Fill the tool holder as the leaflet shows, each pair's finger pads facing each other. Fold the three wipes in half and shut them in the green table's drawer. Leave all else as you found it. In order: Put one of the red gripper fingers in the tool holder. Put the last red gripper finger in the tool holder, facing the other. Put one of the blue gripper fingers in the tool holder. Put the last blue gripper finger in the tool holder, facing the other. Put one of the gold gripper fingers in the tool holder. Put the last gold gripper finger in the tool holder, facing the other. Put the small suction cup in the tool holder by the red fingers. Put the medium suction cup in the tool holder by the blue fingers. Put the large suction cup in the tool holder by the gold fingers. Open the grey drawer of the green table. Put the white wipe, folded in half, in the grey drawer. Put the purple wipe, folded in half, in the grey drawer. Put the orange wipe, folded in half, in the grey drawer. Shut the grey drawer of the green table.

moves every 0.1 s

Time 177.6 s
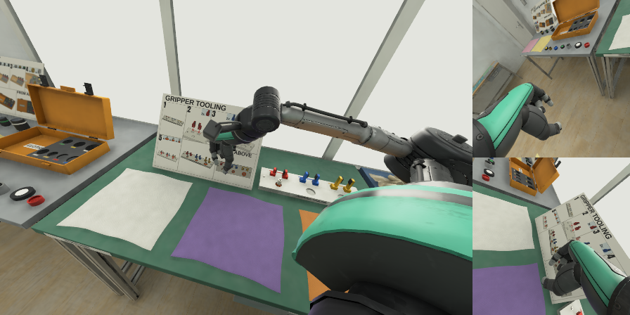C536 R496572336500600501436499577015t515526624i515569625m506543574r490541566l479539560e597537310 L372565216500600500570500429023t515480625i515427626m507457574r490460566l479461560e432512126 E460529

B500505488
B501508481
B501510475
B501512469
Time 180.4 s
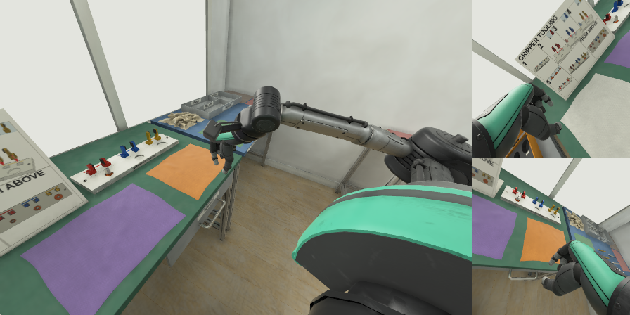C536 R496572336500600501436499577015t515526624i515569625m506543574r490541566l479539560e596537314 L372565216500600500570500429023t515480625i515427626m507457574r490460566l479461560e435512125 E460529

B503527431
B503526435
B502525440
B502523444
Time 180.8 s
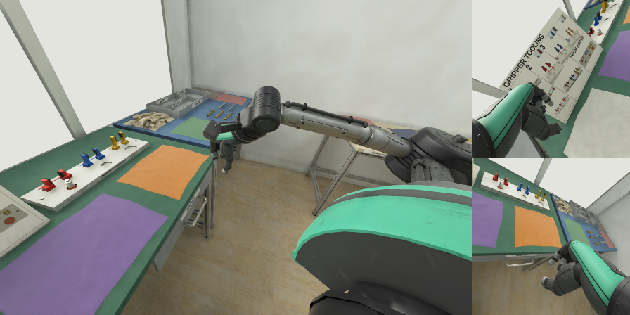C536 R496572336500600501436499577015t515526624i515569625m506543574r490541566l479539560e596537313 L372565216500600500570500429023t515480625i515427626m507457574r490460566l479461560e435512125 E460529

B502520449
B502518454
B501516460
B501514466
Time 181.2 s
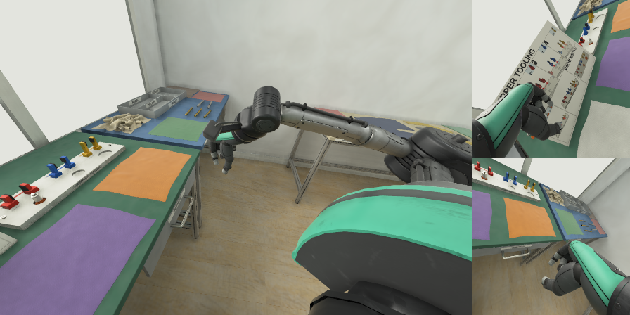C536 R496572336500600501436499577015t515526624i515569625m506543574r490541566l479539560e596537312 L372565216500600500570500429023t515480625i515427626m507457574r490460566l479461560e434512125 E460529

B501512472
B501509478
B500506484
B500504490
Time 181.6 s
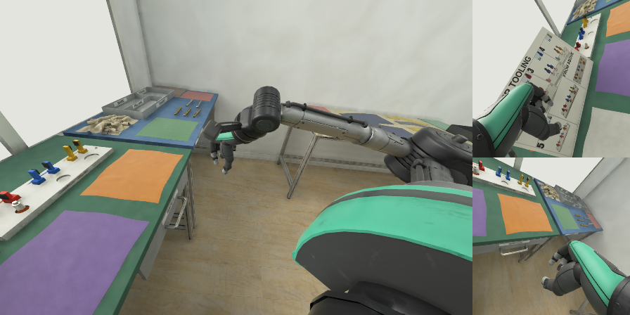C536 R497572336500600501436499577015t515526624i515569625m506543574r490541566l479539560e597537311 L372565216500600500570500429023t515480625i515427626m507457574r490460566l479461560e433512126 E460529

hold
hold
hold
hold
E508499
